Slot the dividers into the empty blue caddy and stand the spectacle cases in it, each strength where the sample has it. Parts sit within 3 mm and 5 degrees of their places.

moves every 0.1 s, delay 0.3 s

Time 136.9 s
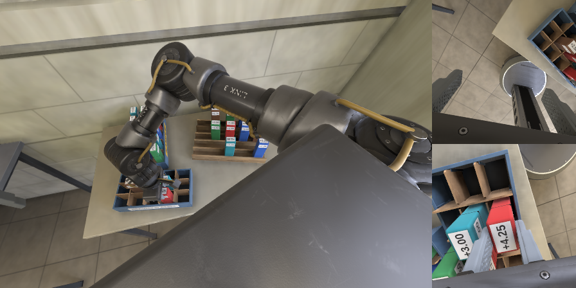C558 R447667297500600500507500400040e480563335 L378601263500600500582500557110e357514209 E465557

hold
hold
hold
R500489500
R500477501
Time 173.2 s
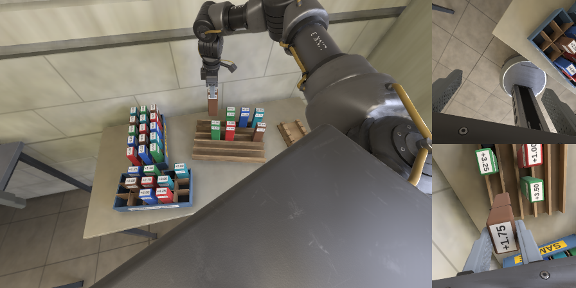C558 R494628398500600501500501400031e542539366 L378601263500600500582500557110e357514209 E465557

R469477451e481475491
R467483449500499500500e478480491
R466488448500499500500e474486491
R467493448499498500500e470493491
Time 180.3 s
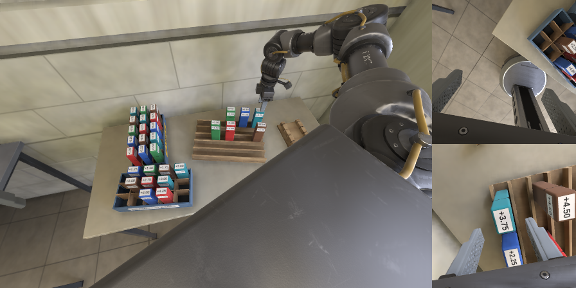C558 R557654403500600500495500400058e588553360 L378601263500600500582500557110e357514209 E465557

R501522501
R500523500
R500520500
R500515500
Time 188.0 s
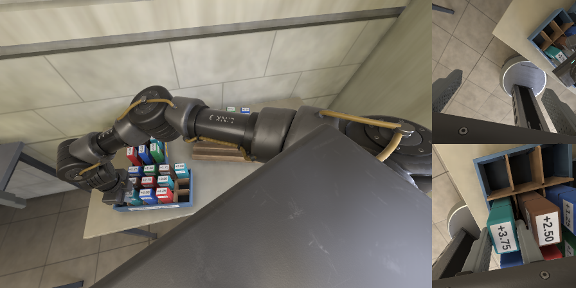C558 R416667295499600500494500600041e468574314 L378601263500600500582500557110e357514209 E465557

R501500500
hold
hold
hold
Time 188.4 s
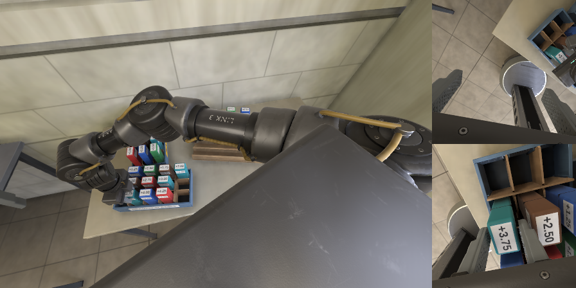C558 R416667295500600500494500600039e468574314 L378601263500600500582500557110e357514209 E465557

R500489500
R501477501
R504470504
R510470510500500500519e506476520
R521474523e515470533
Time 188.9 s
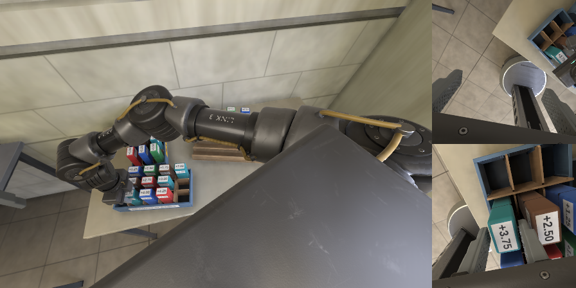C558 R416664295500600500494500600039e469571316 L378601263500600500582500557110e357514209 E465557

R533480536e525467543
R541485544499501499500e533473547
R544488546499502499500e539481546
R544491546e541488543
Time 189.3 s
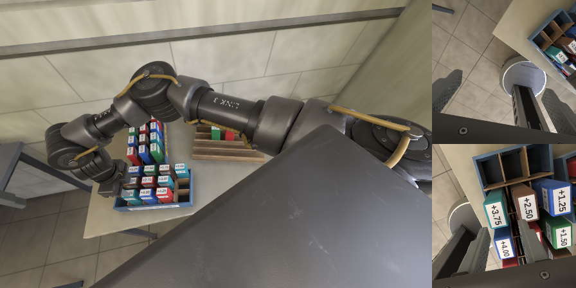C558 R422653302499600501494499600052e475559329 L378601264500600500582500557110e357514209 E465557

R544492547500502500500e545490541
R544493547e547489537
R544495546500502499500
R544496546
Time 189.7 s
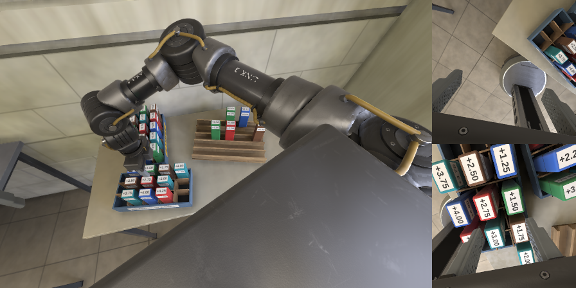C558 R440648321500600500496500600058e493553347 L378601263500600500582500557110e357514209 E465557

R544498546500502499500
R544497547500502500500
R543498546e549493517
R543499547500502500500e546492513
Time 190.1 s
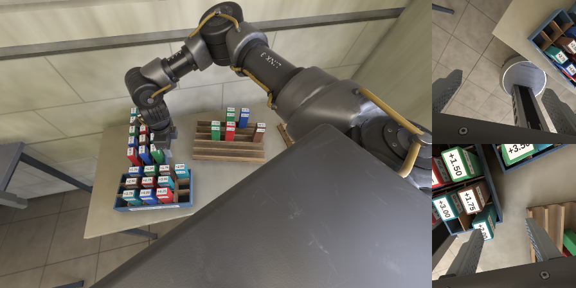C558 R459647341500600500498500600058e514551360 L378602263500600500582500557110e357515209 E465557

R543499546
R543499547500502500500
R544502545500502499500
R543503546
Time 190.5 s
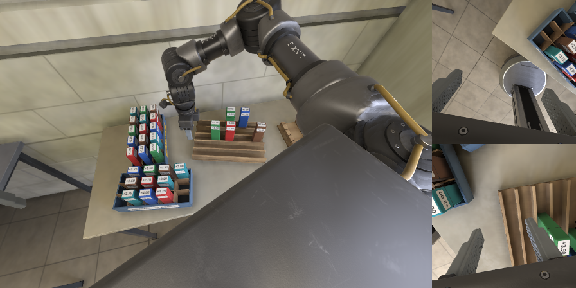C558 R478645361500600500501500600058e534548366 L378601263500600500582500557110e357514209 E465557

R543504546500501500500
R544505546500502500500
R543507546501502500500
R539511543
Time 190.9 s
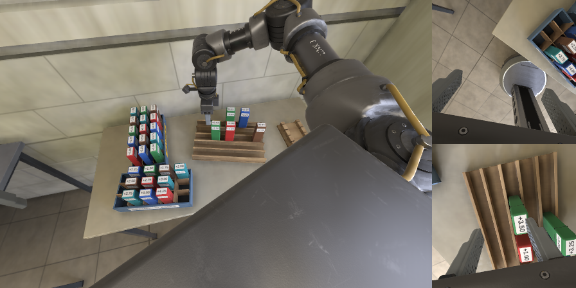C558 R496646381500600499503501600058e550549367 L378602263500600500582500557110e357515209 E465557

R535513537
R525515527500501499500
R514514516
R505509506
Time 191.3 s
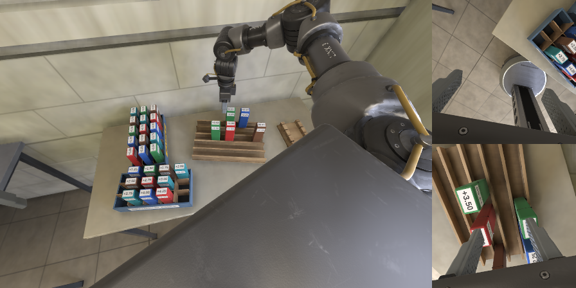C558 R514650399500600500505500600058e557552367 L378601263500600500582500557110e356515209 E465557

R501503501501500500500
hold
hold
R501507500
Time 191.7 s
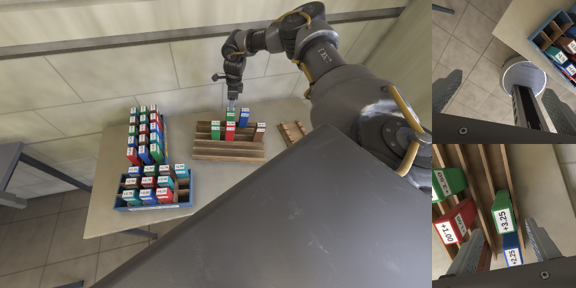C558 R520655405501600499506501600058e557555367 L378602263500600500582500557110e357514209 E465557

R501516500500500500485
R501522499
R500523499e493513500
R500520500e494511499
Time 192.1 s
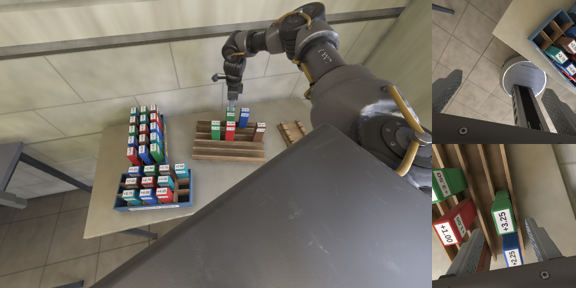C558 R520658405500600500506500600058e556557367 L378602264500600500582500557110e357515209 E465557

R500514500e496509499
R500507499e499505499
hold
R500500500
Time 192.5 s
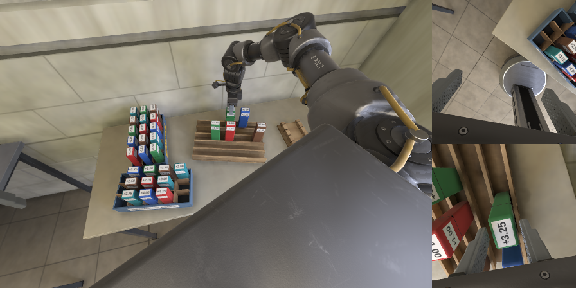C558 R520665405500600500506500600043e554561367 L378601263500600500582500557110e357514209 E465557

R500500500500500501484
hold
hold
R500500500500500500493
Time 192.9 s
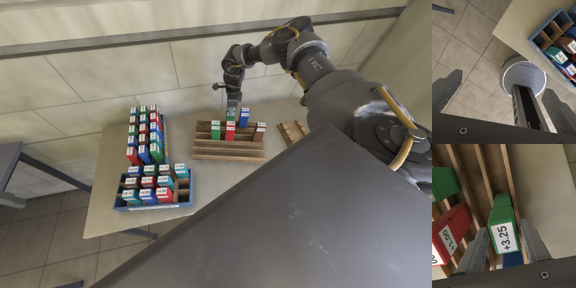C558 R520667405500600500506500600043e554562367 L378601263500600500582500557110e357514209 E465557

hold
hold
R500488500
R500474500
R500457499
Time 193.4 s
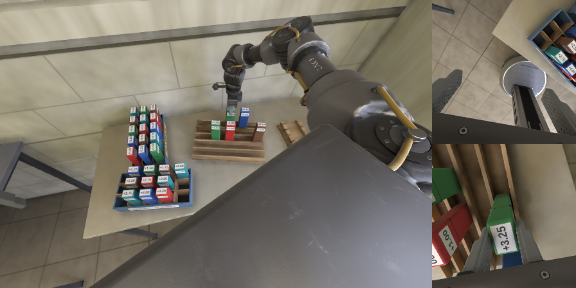C558 R520667405500600500506500600031e554562367 L378601263500600500582500557110e357514209 E465557

R499445497e512463499
R495437491500499499500e513457498
R490438483500495499500e510461497
R485441474499486500500e509462495
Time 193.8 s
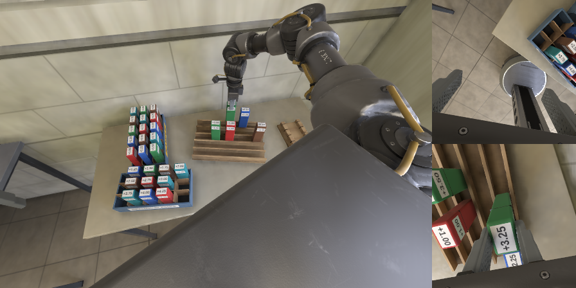C558 R520650405499600500506500600031e559551367 L378601263500600500582500557110e357514209 E465557

R480448468499476500500
R478459464499467499500
R476466462499460500500
R477475461499457500500
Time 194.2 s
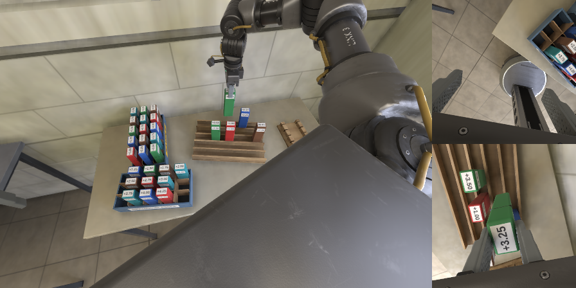C558 R514626395500600500486500599031e563535365 L378601263500600500582500557110e357514209 E465557

R477480462500456500500
R477484462500457500500e484482496
R477487462499458500500e481482496
R477490462499458499500
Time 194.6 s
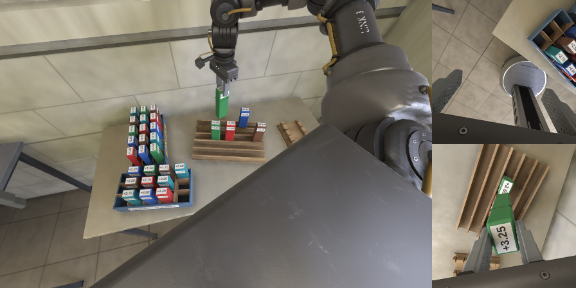C558 R503613377500600501427499568031e560526363 L378601263500600500582500557110e357514209 E465557

R477493462499458500500
R477495463500458500500
R478496463500458500500
R478498463499458500500e472490494
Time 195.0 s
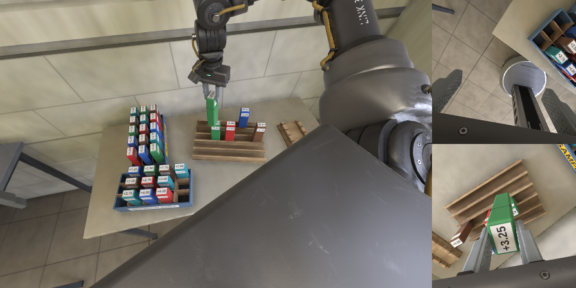C558 R493610361500600500401500512031e552520362 L378601263500600500582500557110e357514209 E465557

R477500462499457500500e469491493
R477501462499458500500e467492492
R477503462500458500500
R477505463500458500500
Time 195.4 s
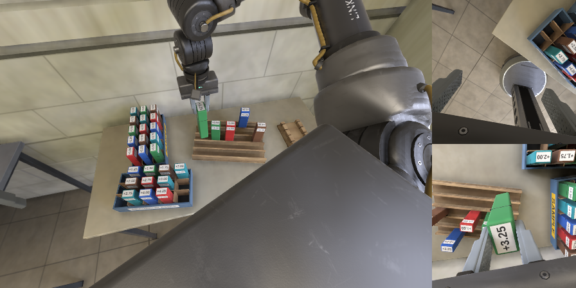C558 R485609347500600500409500458031e539516360 L378601263500600500582500557110e357514209 E465557

R477507462499457500500
R477509463499458500500
R478512463500459500500
R477518460500464500500e456508484
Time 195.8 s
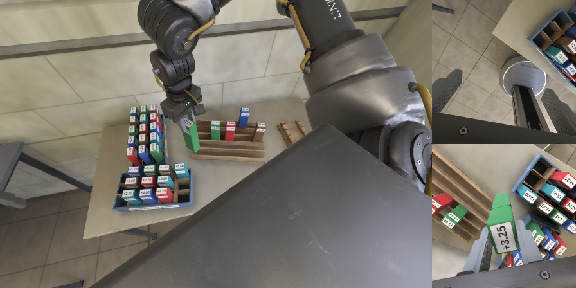C558 R475611331501600500452500413031e524515356 L378601263500600500582500557110e357514209 E465557

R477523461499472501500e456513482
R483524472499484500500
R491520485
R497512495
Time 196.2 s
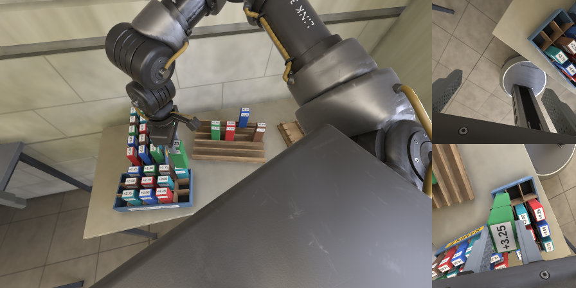C558 R465619315501600500502500400031e505519349 L378601263500600500582500557110e357514209 E465557

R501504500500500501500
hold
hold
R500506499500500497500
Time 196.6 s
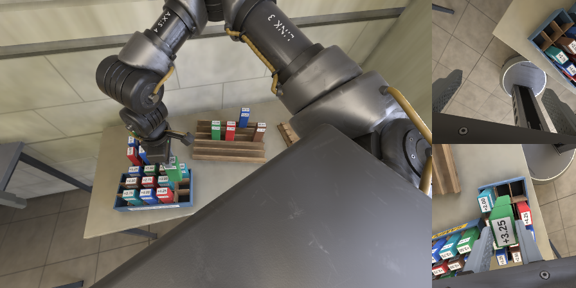C558 R462624311500600500507500400031e500523347 L378602263500600500582500557110e357514209 E465557

R500515499501500494500
R500532500
R500546500
R501556501
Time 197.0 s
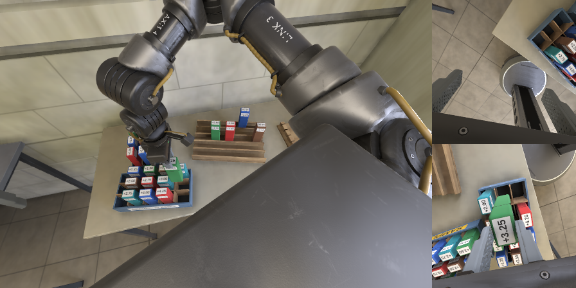C558 R462627311504600500507500400031e497526347 L378601264500600500582500557110e357514209 E465557

R501556501
R501550500e492539498
R500540499
R500527499
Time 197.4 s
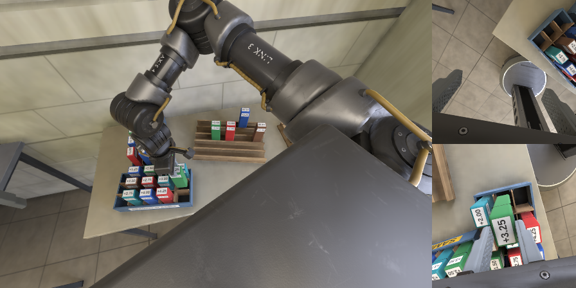C558 R463649311506600500507500400031e492544347 L378601263500600500582500557110e357514209 E465557

R500516500
R501508500
R501503500500500500510
R500501500500500500508
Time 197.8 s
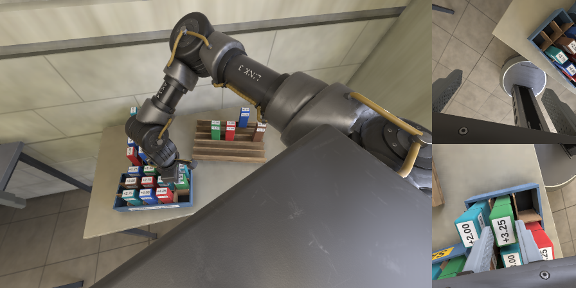C558 R463662311505600501507500400031e491554346 L378601264500600500582500557110e357514209 E465557

R500500500
hold
hold
hold
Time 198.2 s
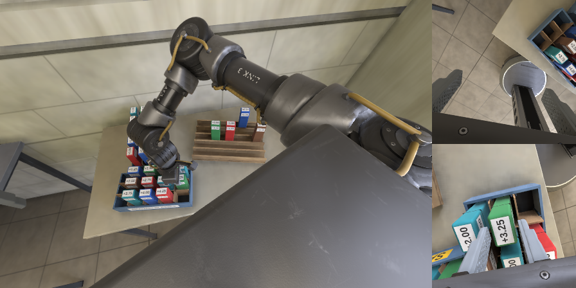C558 R463663311505600501507500400039e490555346 L378601263500600500582500557110e357514209 E465557

hold
R500489500
R503479502500500500519
R514474510
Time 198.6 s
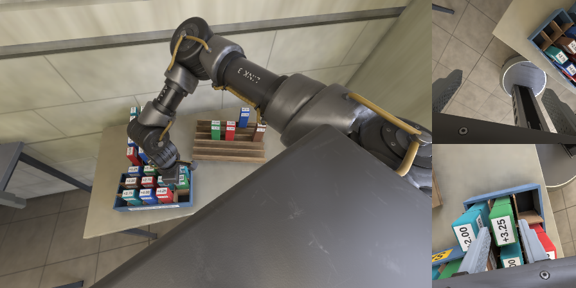C558 R463663311505600501507500400039e490555346 L378601263500600500582500557110e357514209 E465557

R528474520
R540478529499501500500
R547484535499502501500e552481528
R551488537500503501500e560487528
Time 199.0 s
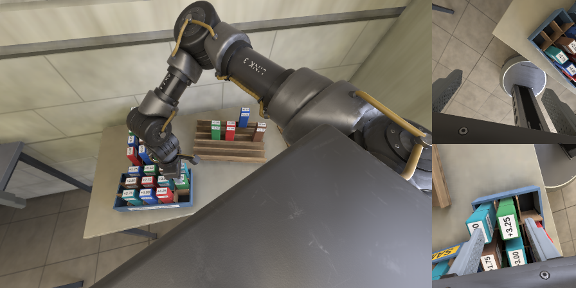C558 R469653315505600501507501400058e498546351 L378601264500600500582500557110e357514209 E465557

R551490537e569499527
R550493536500502500500
R550495537500502501500e577506516
R551496537500502501500e577505509
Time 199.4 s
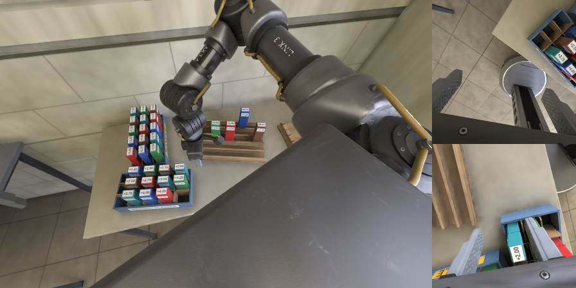C558 R489647330504600500504500400058e523542363 L378601263500600500582500557110e357514209 E465557

R552497537500503500500
R551498537500503500500e573508496
R550500537500502501500e572511490
R550502537500502501500
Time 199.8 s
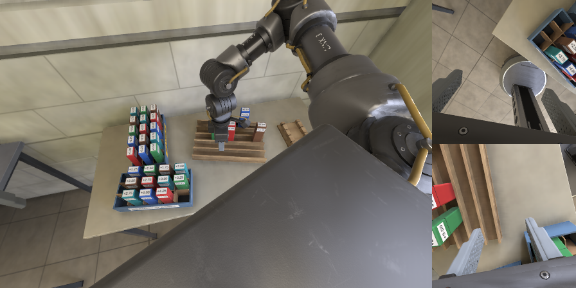C558 R511645346502600500500500400058e556543367 L378601263500600500582500557110e357514209 E465557

R550503537500502500500
R550504537500502500500
R549507537501502501500
R546511534501502501500
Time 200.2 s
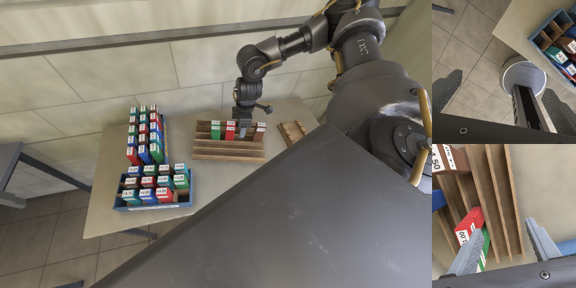C558 R532646362501600499497499400058e584546361 L378601263500600500582500557110e357514209 E465557

R541515529
R528516521
R515515511
R505509504
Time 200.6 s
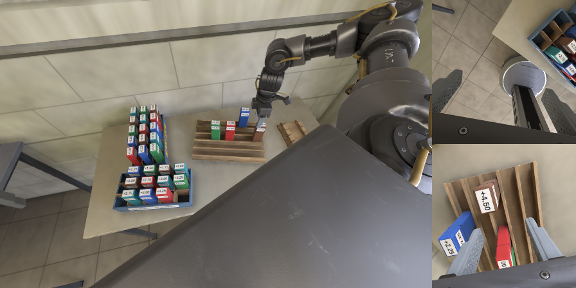C558 R552650376500600500495500400058e599550354 L378601263500600500582500557110e357514209 E465557

R500503501
R499500500
hold
R500501500
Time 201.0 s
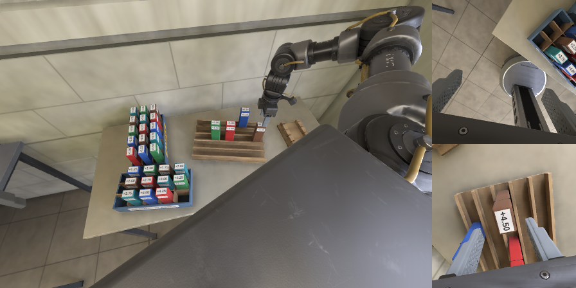C558 R556654379500600500495500400058e600552353 L378601263500600500582500557110e357514209 E465557

R499508499500501500500
R499515499500501500485
R500521499
R500523500e494514503
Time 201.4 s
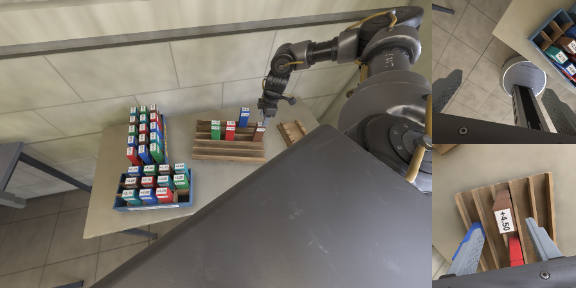C558 R556656379500600500494500400058e599552354 L378601263500600500582500557110e357514209 E465557

R500520500e498515500
R500514500
R501507499
hold
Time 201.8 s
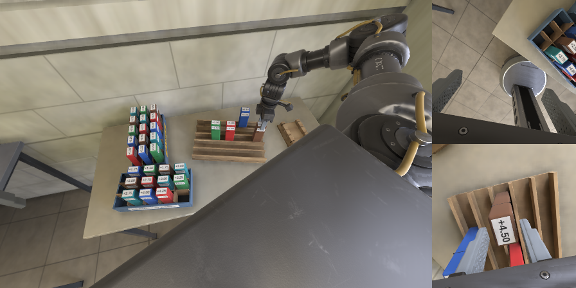C558 R556665379500600500494500400043e598558355 L378601263500600500582500557110e357514209 E465557

R500500500
R499500500500500500484
hold
hold
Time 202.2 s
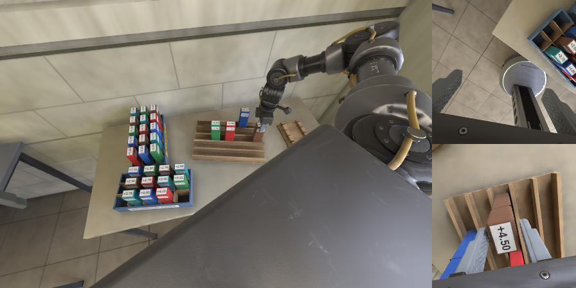C558 R556667379500600500494500400043e597559355 L378602263500600500582500557110e357515209 E465557

hold
hold
hold
R500500500500500500493
